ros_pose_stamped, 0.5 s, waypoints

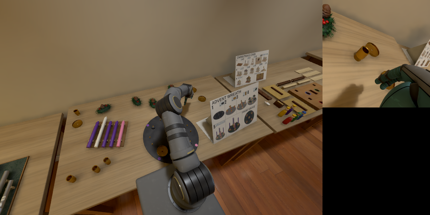R 568 -317 91, 0 0 -100, 53 -85 0, 80, tips 13 -7 104, 18 86 105, 4 85 105. Base. Head -22 48. Camera 13 128 765, 62 -25 -74, -37 -93 0
pose: {position: {x: 0.5684, y: -0.3172, z: 0.0912}, orientation: {x: -0.961, y: -0.277, z: 0.002, w: 0.000}}
gripper: {position: 0.0798}
thumb: {thumb_x: 0.0129, thumb_y: -0.0068, thumb_z: 0.1044}
index: {index_x: 0.0183, index_y: 0.0856, index_z: 0.1052}
middle: {middle_x: 0.0037, middle_y: 0.0854, middle_z: 0.1051}
base: {forward: 0.0000, left: 0.0000, turn_left: 0.000}
head: {pan: -0.383, tilt: 0.837}

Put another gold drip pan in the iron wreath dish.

pose: {position: {x: 0.5690, y: -0.3177, z: 0.0906}, orientation: {x: -0.961, y: -0.277, z: 0.002, w: 0.000}}
thumb: {thumb_x: 0.0128, thumb_y: -0.0071, thumb_z: 0.1046}
index: {index_x: 0.0182, index_y: 0.0855, index_z: 0.1052}
middle: {middle_x: 0.0038, middle_y: 0.0856, middle_z: 0.1052}
base: {forward: 0.0732, left: -0.1127, turn_left: 0.009}
